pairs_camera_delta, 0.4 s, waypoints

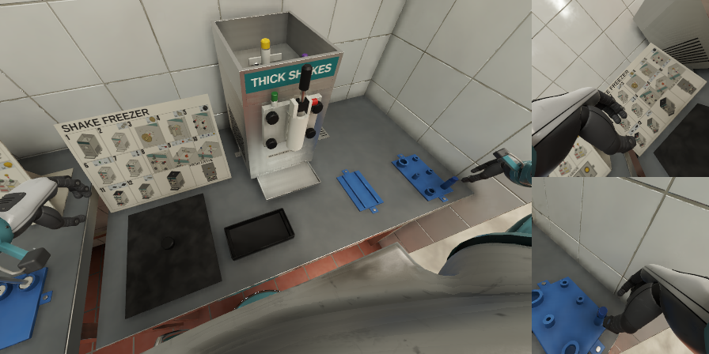R 666 -8 637, -20 30 93, 81 -48 33, 30, tips 15 16 125, 15 77 126, 7 44 74. L -392 61 414, -6 29 96, 17 95 -28, 36, tips 16 -21 124, 24 -72 125, 6 -72 125. Base. Camera 1344, 0 -57 -82

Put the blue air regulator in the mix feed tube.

R: position x=-6 y=+9 z=+21 rotation rx=+0.0 ry=+0.1 rz=+0.0 grip=-12 thumb thumb_x=+0 thumb_y=+10 thumb_z=-1 index index_x=+1 index_y=-11 index_z=-1 middle middle_x=+0 middle_y=+0 middle_z=-1 | L: position x=+0 y=+0 z=+0 grip=+1 thumb thumb_x=+0 thumb_y=+0 thumb_z=+0 middle middle_x=+0 middle_y=+0 middle_z=+0
